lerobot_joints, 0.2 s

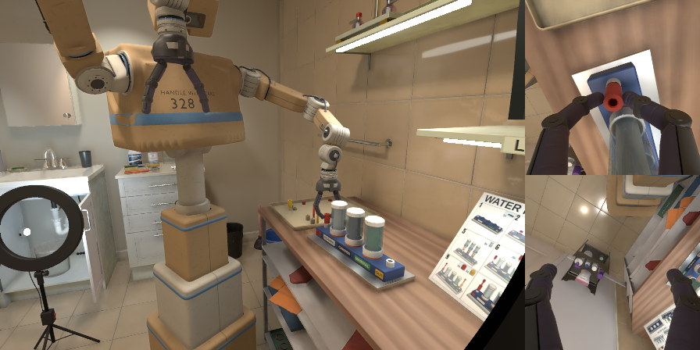R joints 134 27 -95 120 -83 42 93, 293 -187 1301, 0 0 -100, 0 100 0, 126, tips 0 -74 146, 0 74 147. L joints 60 48 -91 83 -64 -16 -7, 349 368 896, -1 -1 -100, 63 78 -2, 20, tips 0 20 145, 0 -17 146. Torso joints 687. Base. Camera 894 -524 1286, -69 69 -22, 71 70 -2
{"right_j1.pos": 134.2, "right_j2.pos": 27.4, "right_j3.pos": -95.0, "right_j4.pos": 120.0, "right_j5.pos": -83.3, "right_j6.pos": 41.6, "right_j7.pos": 93.4, "right_grip.pos": 100, "right_thumb_x.pos": 0.0, "right_thumb_y.pos": -74.4, "right_thumb_z.pos": 146.1, "right_index_x.pos": 0.0, "right_index_y.pos": 73.7, "right_index_z.pos": 146.7, "left_j1.pos": 59.9, "left_j2.pos": 48.1, "left_j3.pos": -90.7, "left_j4.pos": 83.4, "left_j5.pos": -64.3, "left_j6.pos": -16.1, "left_j7.pos": -7.5, "left_grip.pos": 16, "left_thumb_x.pos": 0.0, "left_thumb_y.pos": 19.5, "left_thumb_z.pos": 144.8, "left_index_x.pos": 0.0, "left_index_y.pos": -17.0, "left_index_z.pos": 146.0, "t1.pos": 687.2, "forward.pos": 0.0, "left.pos": 0.0, "turn_left.pos": 0.0}

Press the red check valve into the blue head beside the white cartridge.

{"right_j1.pos": 134.2, "right_j2.pos": 27.4, "right_j3.pos": -95.0, "right_j4.pos": 120.0, "right_j5.pos": -83.3, "right_j6.pos": 41.5, "right_j7.pos": 93.4, "right_grip.pos": 100, "right_thumb_x.pos": 0.0, "right_thumb_y.pos": -74.4, "right_thumb_z.pos": 146.1, "right_index_x.pos": 0.0, "right_index_y.pos": 73.6, "right_index_z.pos": 146.8, "left_j1.pos": 59.9, "left_j2.pos": 48.1, "left_j3.pos": -90.7, "left_j4.pos": 83.5, "left_j5.pos": -64.3, "left_j6.pos": -16.1, "left_j7.pos": -7.5, "left_grip.pos": 25, "left_thumb_x.pos": 0.0, "left_thumb_y.pos": 25.5, "left_thumb_z.pos": 145.3, "left_index_x.pos": 0.0, "left_index_y.pos": -24.5, "left_index_z.pos": 146.1, "t1.pos": 687.2, "forward.pos": -0.1, "left.pos": 0.0, "turn_left.pos": 0.0}
